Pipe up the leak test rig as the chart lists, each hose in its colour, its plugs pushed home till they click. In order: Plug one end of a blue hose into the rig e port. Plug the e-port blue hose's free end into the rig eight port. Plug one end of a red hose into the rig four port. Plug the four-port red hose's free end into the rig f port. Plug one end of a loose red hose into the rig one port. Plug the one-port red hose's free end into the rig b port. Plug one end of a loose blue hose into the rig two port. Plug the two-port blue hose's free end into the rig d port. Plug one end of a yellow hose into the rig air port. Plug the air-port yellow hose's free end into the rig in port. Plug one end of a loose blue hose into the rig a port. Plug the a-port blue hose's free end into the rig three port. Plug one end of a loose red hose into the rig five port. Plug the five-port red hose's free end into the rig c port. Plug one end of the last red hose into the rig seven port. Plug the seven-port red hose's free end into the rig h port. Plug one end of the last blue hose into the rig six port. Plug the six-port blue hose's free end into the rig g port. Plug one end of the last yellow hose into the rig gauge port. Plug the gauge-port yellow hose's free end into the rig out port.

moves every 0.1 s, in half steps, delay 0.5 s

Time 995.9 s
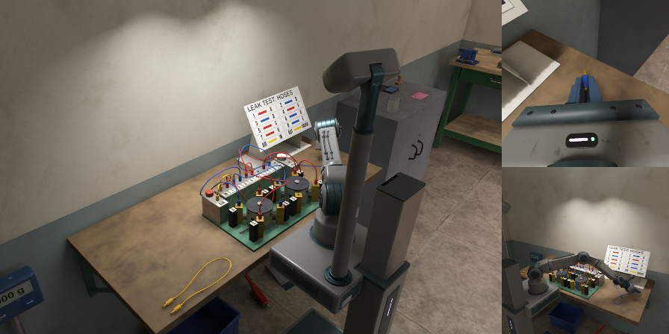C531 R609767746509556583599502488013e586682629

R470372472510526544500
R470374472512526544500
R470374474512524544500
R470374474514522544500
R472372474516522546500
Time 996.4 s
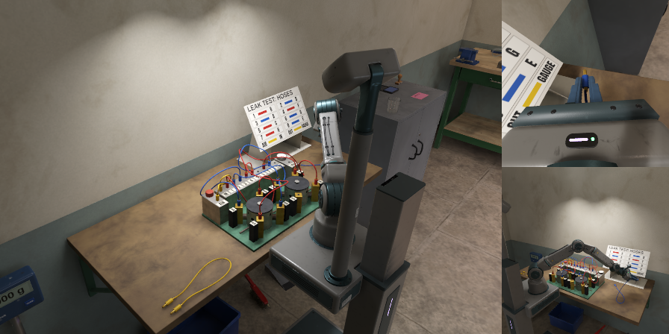C531 R603737741511553584589532468013e581657619

R470372472516520546500
R468372474516518546500
R470374472516516548500
R470374474516514548500
R470372472516512548500
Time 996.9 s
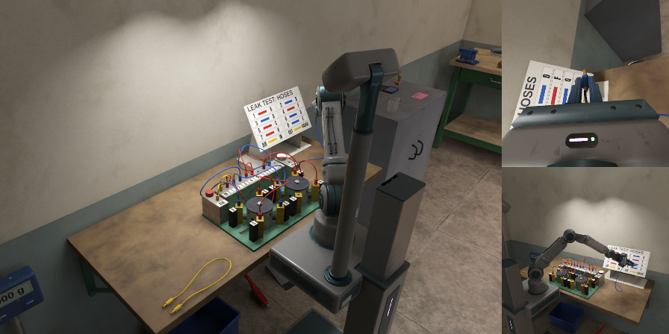C531 R596705734510548587562565457013e580637604

R470370474516512548500
R474370472518510550500
R474370472518508550500
R478370472518506550500
R476370472518504550500
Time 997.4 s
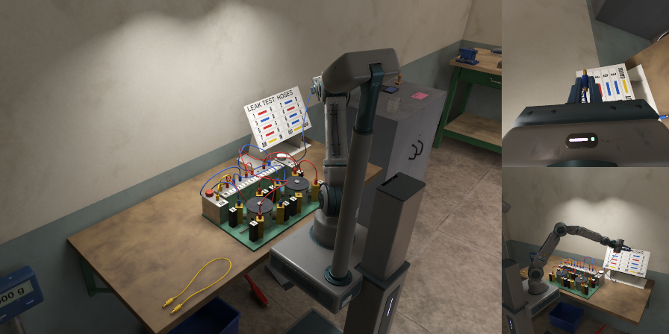C531 R588673727506538592523589461013e579624589

R482374472518504550500
R492380474516504550500
R522406482512506548500e510492478
R554434492508510548500
R592466501506514548500
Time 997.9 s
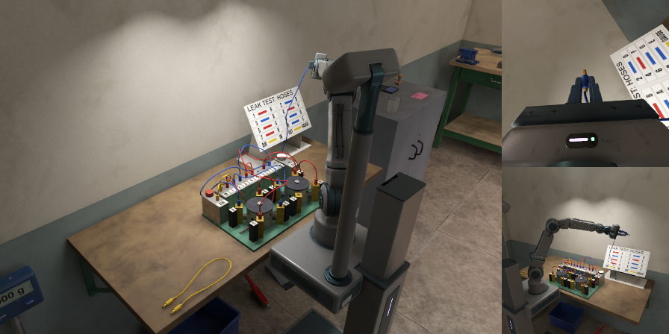C531 R581641720500525597480595475013e581616575

R620486507504518546500
R634498509502520538500
R630506511500520528500
R610528509498518518500
R586554505492514512500
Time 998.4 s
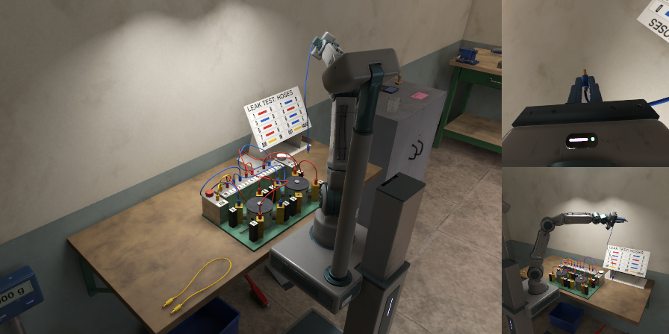C531 R583615715498512599441580489013e583614569

R556590504486510512500
R532614502480506512500
R516632500476504512500
R506632494476502514500
R486620482476500514500
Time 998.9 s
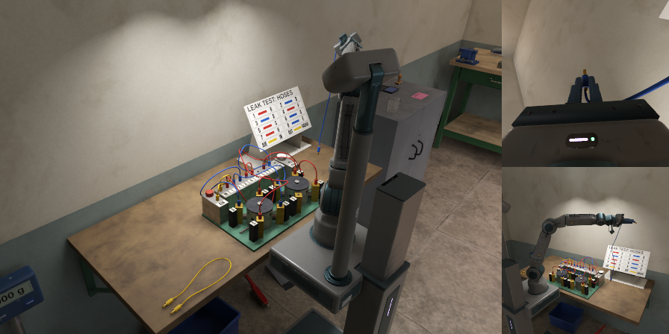C531 R614615717510512599419559502013e592616572

R462606470478496514500
R432590456480492512500
R414582445480490512500
R404574439480488510500
R400572439480488510500
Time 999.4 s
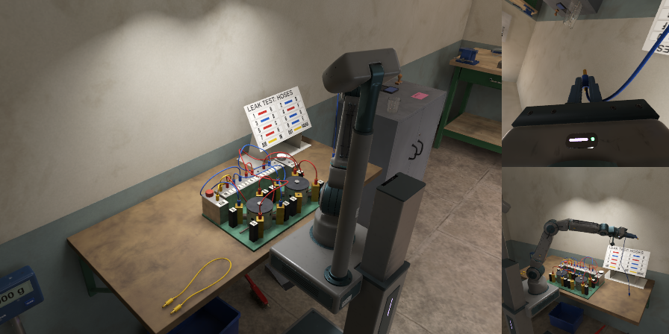C531 R622642717513529595413550497013e595617575

R402572439480488510500
R402574439480488510500
R400572439482486508500
R400572439482486508500
R402572439480486508500
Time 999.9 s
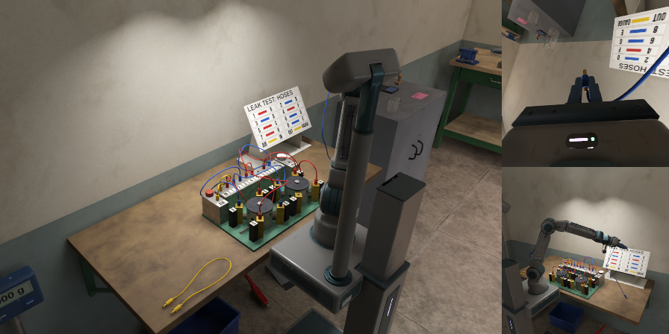C531 R605665706504546589409538484013e591614569

R402572437480484508500
R402572437480484506500
R404570437482484504500
R400570437480482504500
R402572437480482504500
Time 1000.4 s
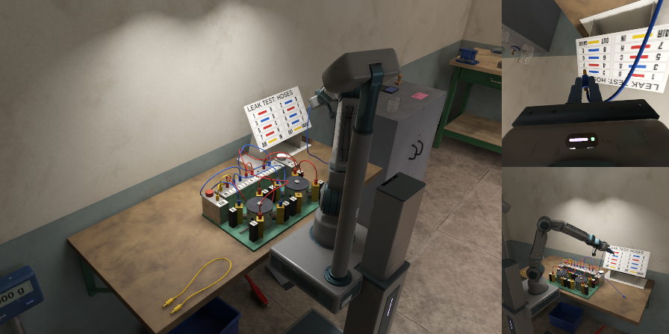C531 R580683691491559580409528469013e587612563

R402572437480482504500
R402570437482482502500e472508520
R402570437482482500500
R402570437482482500500
R410570439482482500500
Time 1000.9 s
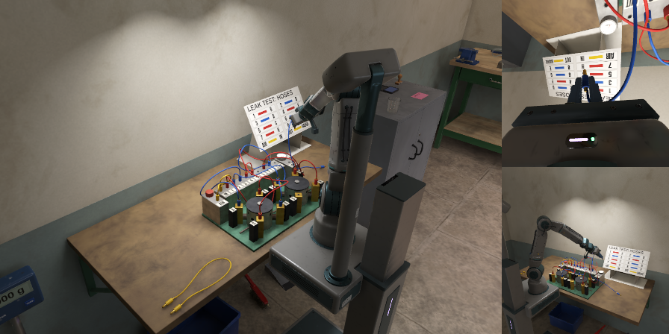C531 R555701675477570568413517453013e583612563

R418564445484482500500
R448542464490488500500
hold
R500500498
hold
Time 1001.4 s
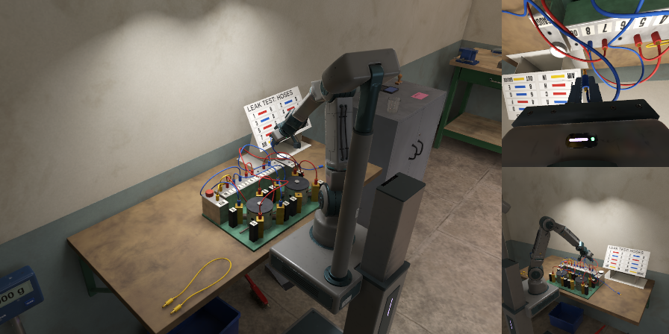C531 R531719659467579551421507439013e576614568

hold
R486524492496498500500
R478546486496496498500
R480552488496496498500
R492534494
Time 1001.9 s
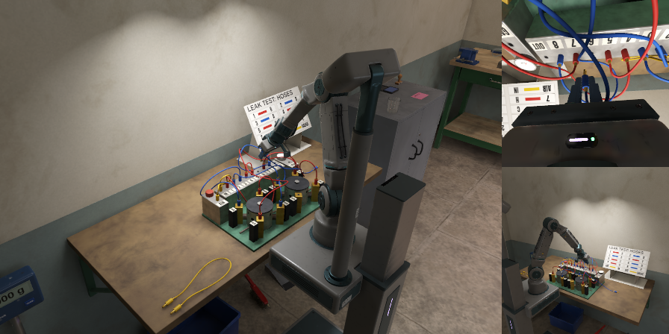C531 R519728652463583542427502432013e573616574

R500514498
hold
hold
R500500500
hold
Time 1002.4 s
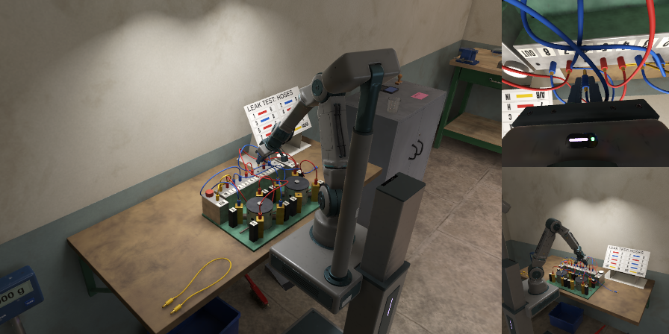C531 R516735650463584540428501431013e572619579

hold
R500506500500500502500
R498512500502498504500
R498516502
R500516502
R498514500
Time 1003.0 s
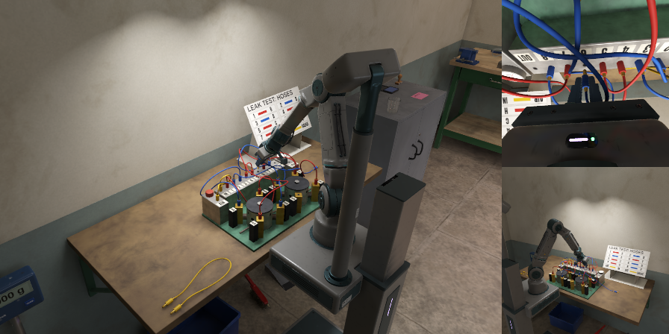C531 R516737650463584539428501430013e572620581

R500514498
R500516500
R500522500
hold
hold
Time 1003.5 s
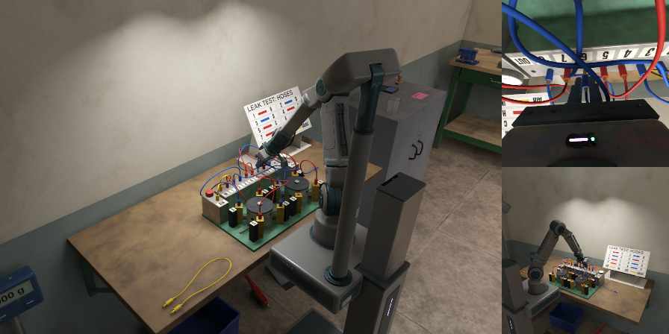C531 R516740650461583540429500430013e576622585

R500510500
R500496498
R498482500
R498472500
R500478500
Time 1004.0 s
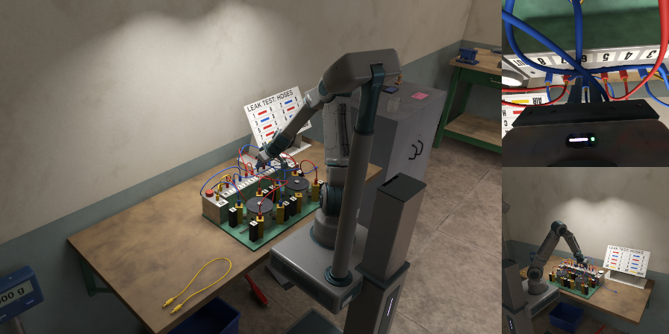C531 R516740650460582541429501430013e579623588

hold
hold
hold
hold
R502502498
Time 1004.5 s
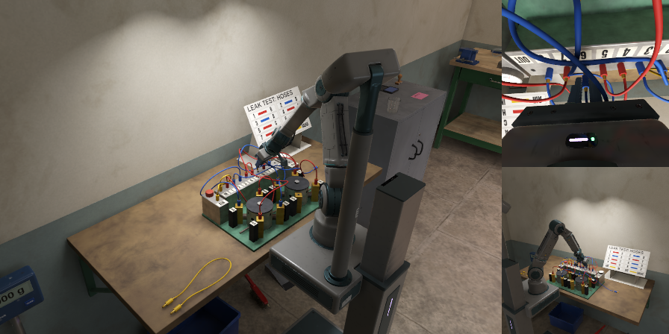C531 R516738650461583540429500430013e576621583

R506506496
R506508496
R504508498
R500508500
R502508500
R502510500
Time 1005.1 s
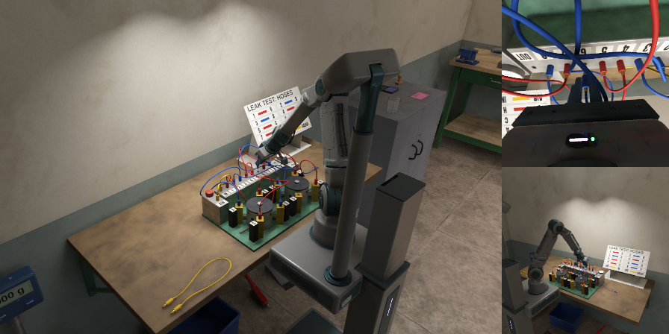C531 R516737650461583540429500430013e575620582

R500512500
R498514500
R500514500
R502510500
hold
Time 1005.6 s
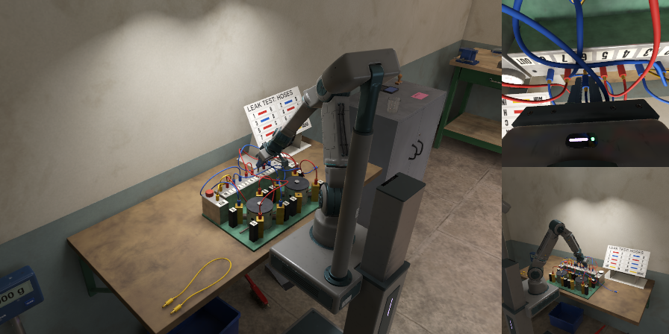C531 R516739649461583540429500430013e577621584

R502504500
hold
hold
R500514500
R500526500498500498500
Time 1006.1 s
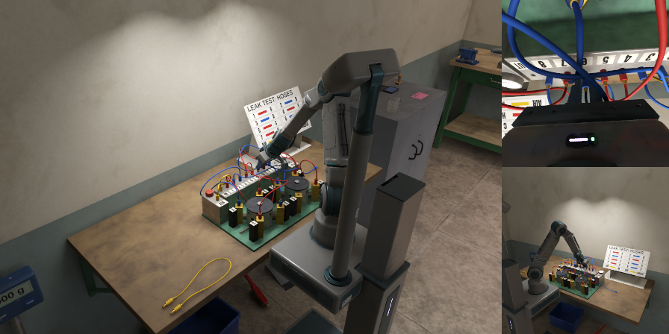C531 R516741649461583540429500430013e579623587

R500530500
R500528500
R500522500496502498500
hold
hold
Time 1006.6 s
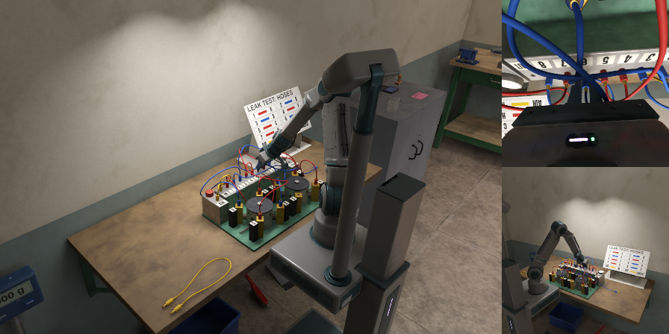C531 R516742649461583540429500430013e579623588

R500520500496500496500
hold
hold
hold
R500514500498500498500
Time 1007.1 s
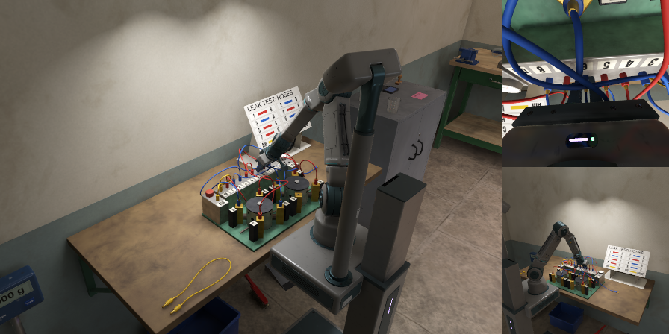C531 R516744649461583540428500430013e579625590

R500506500498500500500
R500502498
R500496498
hold
hold
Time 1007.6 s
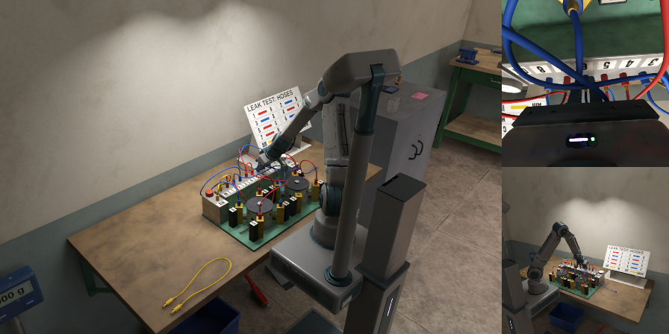C531 R516744649461583540428500430013e578625590

R500496498500500500515
R500496498500500500513
hold
hold
R502498500
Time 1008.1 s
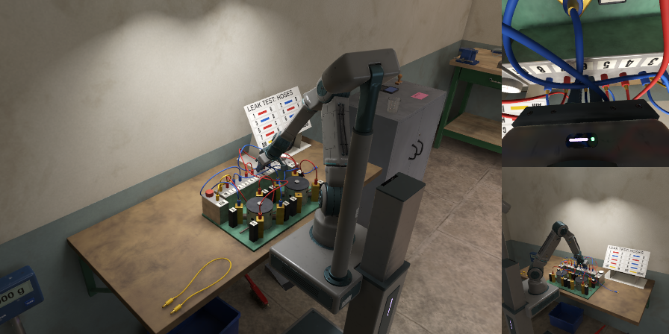C531 R516744649461583540428500430013e578624589

R504488496
R510472490
R518446482
R526424474
R534408472500498498500
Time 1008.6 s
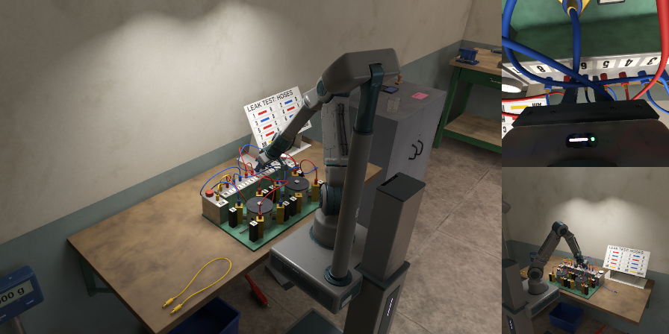C531 R516744649461583540428500430027e578624589

R540408478500496496510
R550428504502492490500
R564460532504484482500
R580492561508476472500
R591508579510472464500
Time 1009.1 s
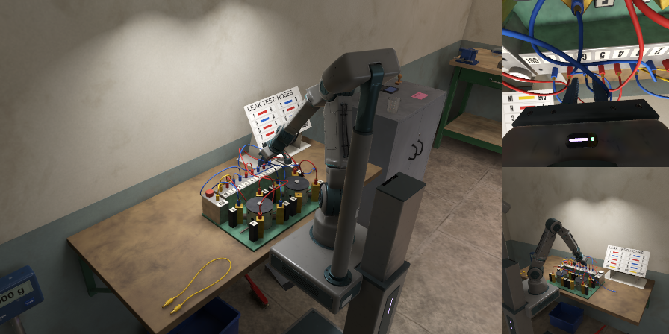C531 R520732645461583540428500430026e578618578

R597510589512470460500
R599506591512468456500
R601504591512468454500
R601500591512466450500e482522550
R599500593512466448500
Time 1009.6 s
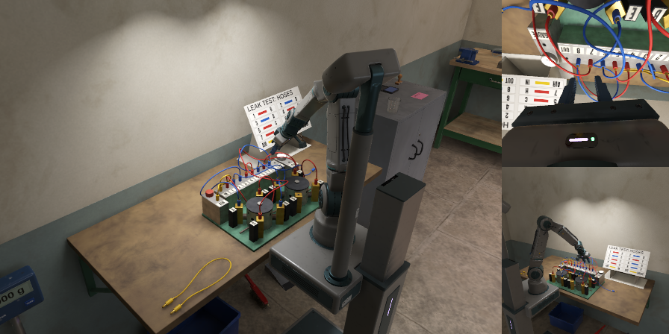C531 R536720651469587539439513422035e578612563

R597504591510468444500
R589522581504466442500
R576542567498464440500
R560574552490460438500
R548598540482456436500
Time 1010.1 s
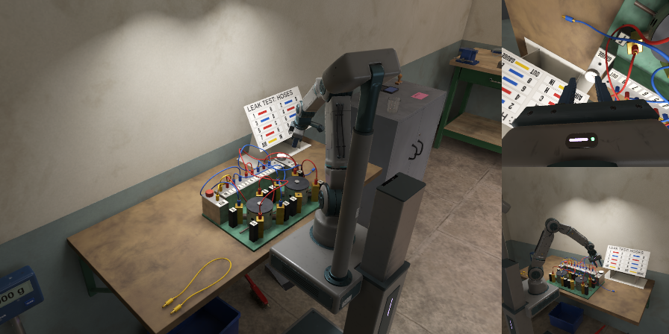C531 R561721674493591541474538411035e578617576

R538614532478454436500
R534616528478454438500
R526608522482460448500
R518594518488468460500
R510568510494482476500
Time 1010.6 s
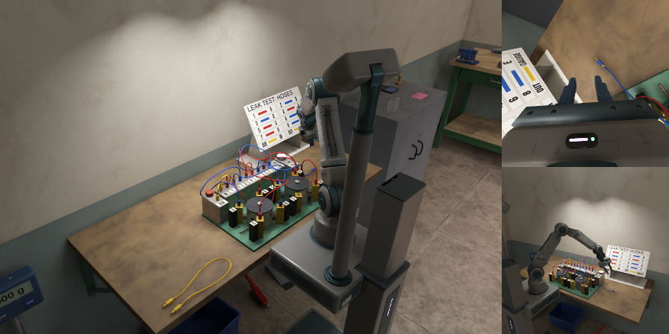C531 R581732691524587542524536410035e570627592

R504544502496492488500
R500520500
hold
hold
hold
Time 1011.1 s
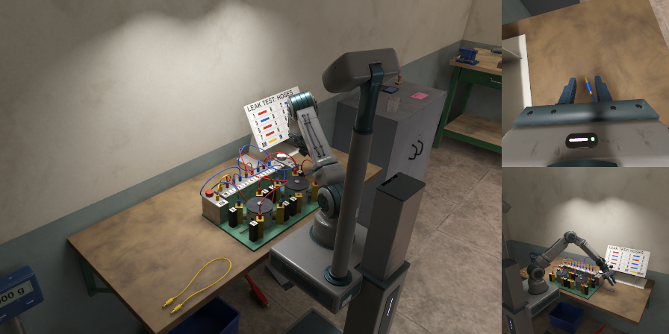C531 R589757697548578541562503422035e554648609

hold
R492500492496486504500
R486500482492474508500
R484500476490466510500
R486500478490468510500
R490502486494478506500
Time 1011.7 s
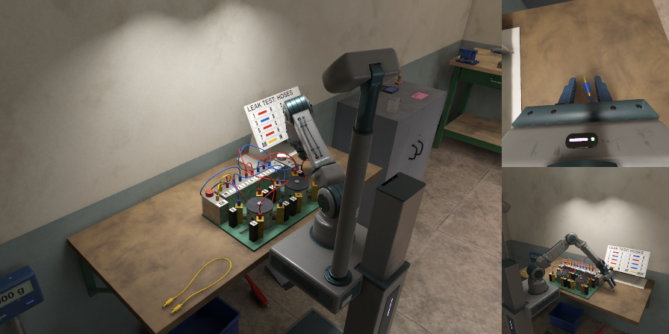C531 R589761697549577541564500423035e551653611

hold
hold
R498500502
hold
R500500500
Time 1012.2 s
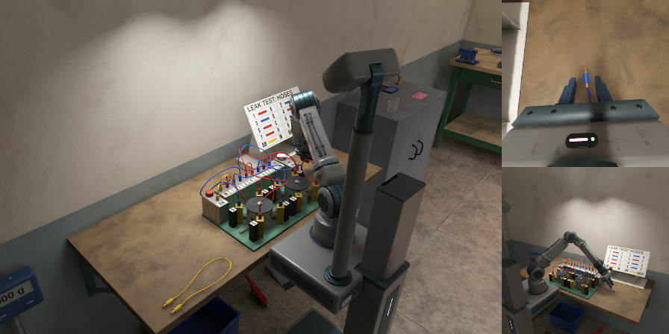C531 R586761693535582545579500439035e557647609

hold
hold
R504514504498500500493
R508528508498502502500
R510538512
R508540510
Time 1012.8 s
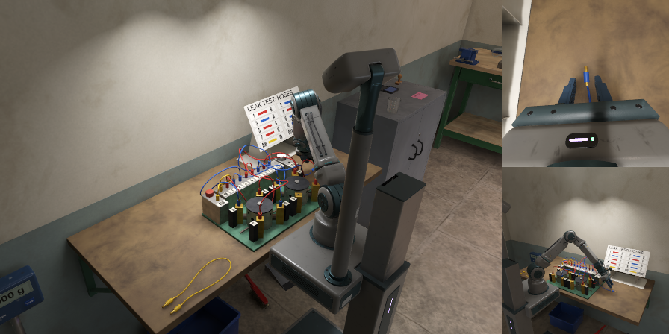C531 R585762693534583545580500440035e558646609

R504536506
R502530504498500500500
R502520502
R502512500
R500504500
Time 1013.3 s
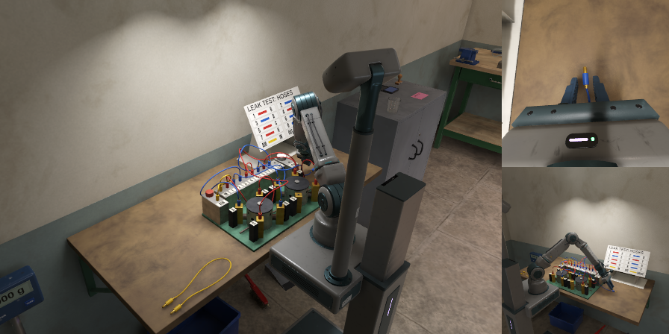C531 R587767694533583544580500439028e559650611

hold
hold
R500500500500500500472
hold
hold
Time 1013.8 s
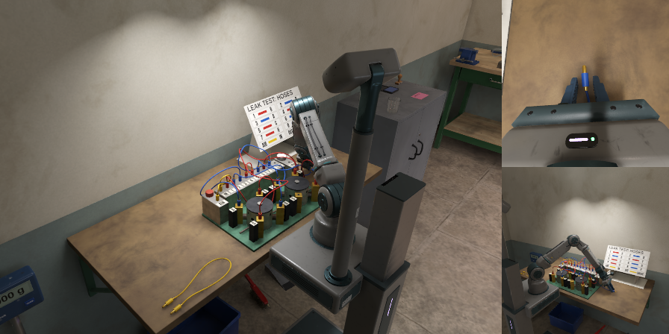C531 R587773695533584543579500439028e558655615

hold
hold
hold
R500488500
R500470498
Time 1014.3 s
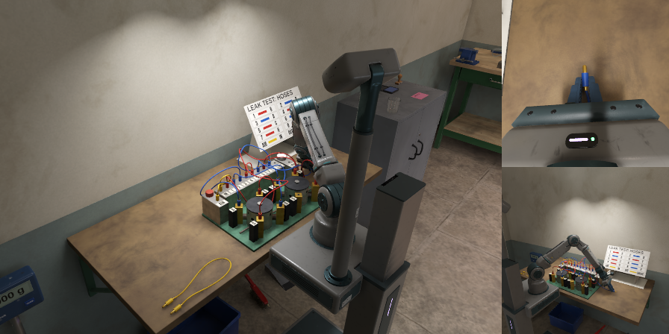C531 R587773695533584543579500439013e558655615

R500442490500504502500
R498420480498510504500
R494400468496516508500
R490390460496518512500
R490386454494520518500
R488386452492518522500
R486390448490516526500
R482396444490514528500
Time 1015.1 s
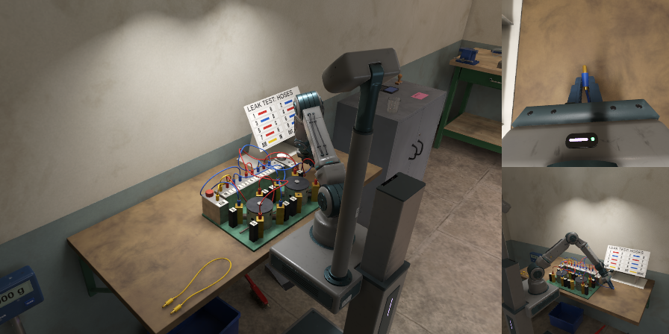C531 R587763693534584542578501437013e562647610

R478418430484512530500
R473442412478508534500
R467472392472506538500
R463490378466504540500
R459502370464502542500
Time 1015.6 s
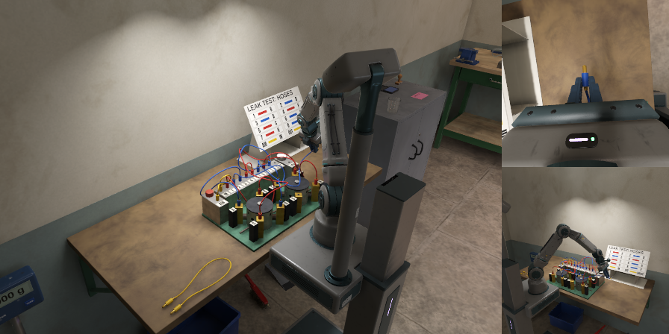C531 R584735682526591533566508426013e577627593

R459502368464502546500
R457502368466504552500
R457500368466508554500
R457508374464512558500
R457518380462516560500
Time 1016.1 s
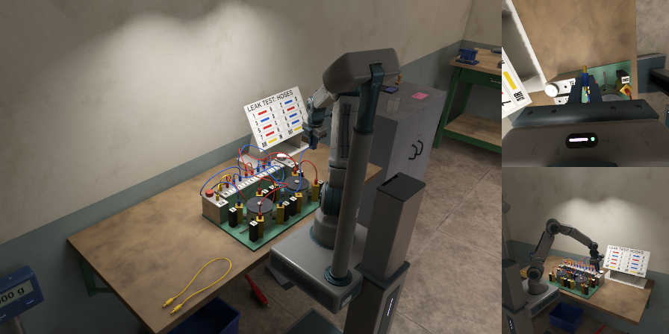C531 R577722659500599515557512419013e587617576

R459536392460522564500
R465550408458528562500
R476558434464526550500
R486556460474518534500
R492546480488510516500
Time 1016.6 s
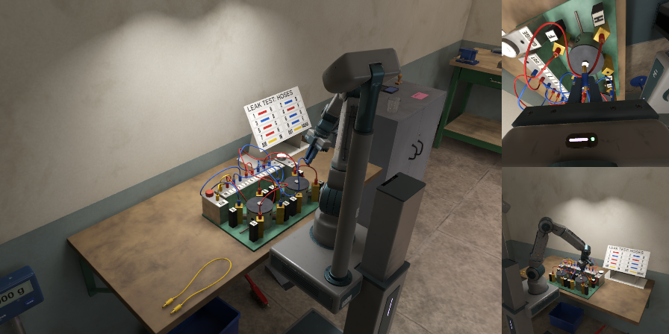C531 R566722627458590489548512413013e593613565

R496532492
R500516498
hold
hold
hold
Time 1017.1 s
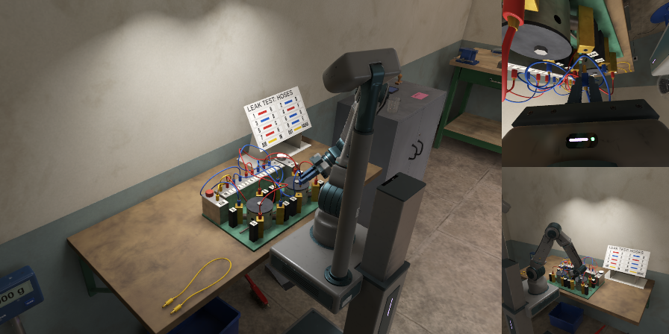C531 R559734608420557479526502404013e609622578

hold
R500506502498498504500
R502510504496498508500
R502514506
R502514504498500504500
R498514500
